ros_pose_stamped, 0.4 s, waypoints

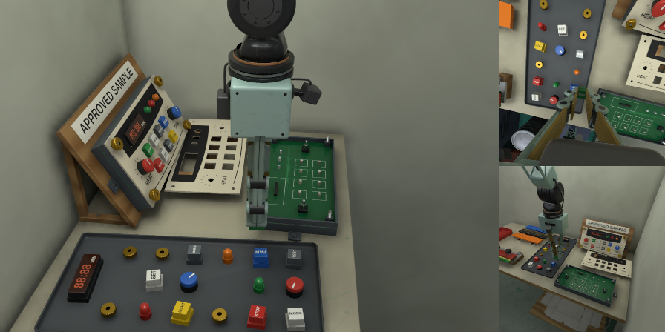R 767 44 99, 1 2 -100, 11 -99 -1, 21. Base. Camera 706 673 604, 10 -83 -56, -99 -12 0
pose: {position: {x: 0.7674, y: 0.0439, z: 0.0991}, orientation: {x: -0.998, y: -0.056, z: -0.006, w: 0.007}}
gripper: {position: 0.0205}
base: {forward: 0.0000, left: 0.0000, turn_left: 0.000}

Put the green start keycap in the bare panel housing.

pose: {position: {x: 0.7138, y: -0.0734, z: 0.0979}, orientation: {x: -1.000, y: -0.014, z: 0.001, w: 0.000}}
gripper: {position: 0.0110}
